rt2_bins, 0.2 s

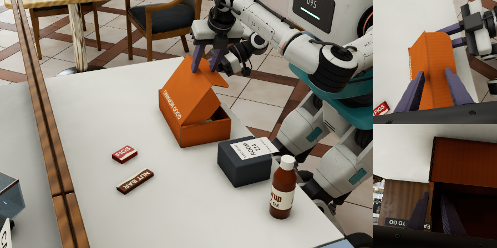R 502 -96 97, 93 -4 -36, 5 100 3, 26. L 485 11 189, 7 -43 -90, -100 2 -9, 45. Base. Camera 928 1114 770, -28 -79 -55, -94 33 0

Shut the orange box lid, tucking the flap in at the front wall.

0 127 128 128 129 130 128 203 128 128 128 128 128 128 165 128 128 128
